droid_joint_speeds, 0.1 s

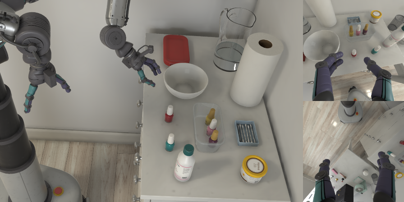R joints 137 -6 49 82 -31 -66 -34, 325 25 306, 0 0 -100, 0 100 0, 83, tips 0 -50 96, 8 49 97, -8 49 97. L joints 134 51 2 125 23 54 44, 344 353 172, 60 40 -69, 52 -85 -4, 37, tips 0 25 96, 8 -24 97, -8 -24 97. Torso joints 465. Camera 833 -211 899, -44 50 -74, 70 71 7

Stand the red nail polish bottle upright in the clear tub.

[0.00, 0.00, 0.00, 0.00, 0.00, 0.00, 0.00, 0.00, 0.000, 0.000, 0.000, 0.000, 0.000, 0.000, 0.000, 0.000, 0.000, -0.56, 0.06, 0.32, -0.36, -0.41, 0.22, 0.35, 0.52, 0.000, 0.000, 0.000, 0.000, 0.000, 0.000, 0.000, 0.000, 0.000, 0.000]
